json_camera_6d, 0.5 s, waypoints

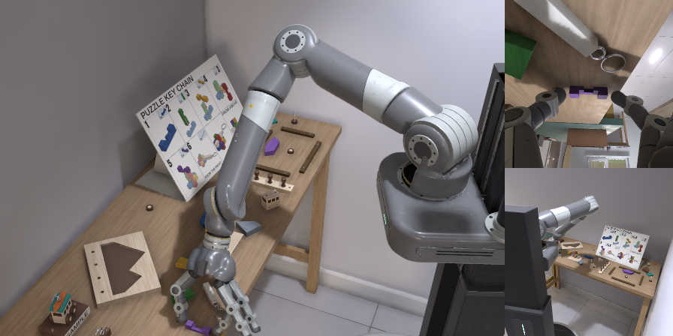R -120 350 1427, -21 97 11, 92 23 -31, 68, tips 0 -47 176, 30 124 157, 0 45 178, -30 124 157. Base. Camera 1164, 0 -80 -60
{"arm": {"position": [-0.120, 0.350, 1.427], "rotation": [0.325, -0.034, 0.945, 0.923, 0.231, -0.309], "gripper": 0.068, "thumb": [0.000, -0.047, 0.176], "index": [0.030, 0.124, 0.157], "middle": [0.000, 0.045, 0.178], "ring": [-0.030, 0.124, 0.157]}, "base": [0.000, 0.000, 0.000]}

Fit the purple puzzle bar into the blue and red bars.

{"arm": {"position": [-0.119, 0.352, 1.428], "rotation": [0.325, -0.033, 0.945, 0.923, 0.231, -0.309], "gripper": 0.059, "thumb": [0.000, -0.042, 0.176], "index": [0.030, 0.124, 0.158], "middle": [0.000, 0.040, 0.178], "ring": [-0.030, 0.125, 0.157]}, "base": [0.000, 0.000, -0.001]}
